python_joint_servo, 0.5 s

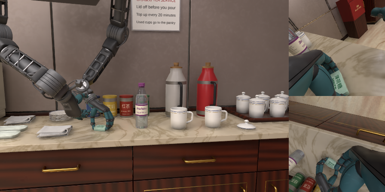R joints -3 8 -42 73 56 -85 63, 130 58 153, -80 59 0, 0 0 -100, 48, tips 14 15 124, 21 78 125, 4 78 125, -13 78 122. L joints -38 7 -45 68 -75 -65 150, 18 134 18, 14 -4 -99, -60 -80 -5, 55, tips 14 -11 124, 21 -80 125, 4 -81 125, -13 -81 121. Torso joints 743. Base. Camera 1098 -53 317, -93 35 -14, 36 93 0
right.servo_j([-0.053, 0.131, -0.737, 1.269, 0.969, -1.481, 1.103])
right.gripper.move(0.048)
right.move_thumb(0.014, 0.015, 0.124)
right.move_index(0.021, 0.078, 0.125)
right.move_middle(0.004, 0.078, 0.125)
right.move_ring(-0.013, 0.078, 0.122)
left.servo_j([-0.664, 0.130, -0.789, 1.193, -1.316, -1.141, 2.626])
left.gripper.move(0.055)
left.move_thumb(0.014, -0.011, 0.124)
left.move_index(0.021, -0.080, 0.125)
left.move_middle(0.004, -0.081, 0.125)
left.move_ring(-0.013, -0.081, 0.121)
torso.move(0.743)
base.move(0.000, 0.000, 0.000)

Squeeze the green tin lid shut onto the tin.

right.move_thumb(0.015, 0.015, 0.125)
right.move_middle(0.004, 0.078, 0.126)
left.servo_j([-0.653, 0.123, -0.790, 1.168, -1.318, -1.136, 2.638])
left.gripper.move(0.040)
left.move_thumb(0.016, -0.034, 0.120)
left.move_index(0.020, -0.067, 0.123)
left.move_middle(0.005, -0.075, 0.124)
left.move_ring(-0.013, -0.078, 0.121)
